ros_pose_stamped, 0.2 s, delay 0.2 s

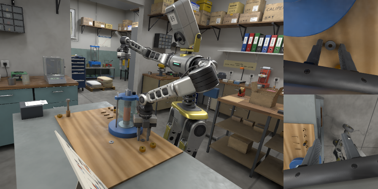R 400 -349 1151, 0 0 -100, -76 -65 0, 47. L 359 252 873, 0 0 -100, -100 9 0, 36. Base. Camera 573 960 1301, -25 -93 -26, -97 23 9
right_pose: {position: {x: 0.4000, y: -0.3491, z: 1.1513}, orientation: {x: -0.907, y: 0.421, z: 0.000, w: 0.002}}
right_gripper: {position: 0.0466}
left_pose: {position: {x: 0.3593, y: 0.2517, z: 0.8727}, orientation: {x: -0.674, y: 0.739, z: 0.002, w: 0.001}}
left_gripper: {position: 0.0361}
base: {forward: 0.0000, left: 0.0000, turn_left: 0.000}

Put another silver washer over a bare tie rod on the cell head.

right_pose: {position: {x: 0.3997, y: -0.3493, z: 1.1507}, orientation: {x: -0.907, y: 0.421, z: 0.001, w: 0.002}}
left_pose: {position: {x: 0.3595, y: 0.2523, z: 0.8721}, orientation: {x: -0.674, y: 0.739, z: 0.001, w: 0.001}}
left_gripper: {position: 0.0001}
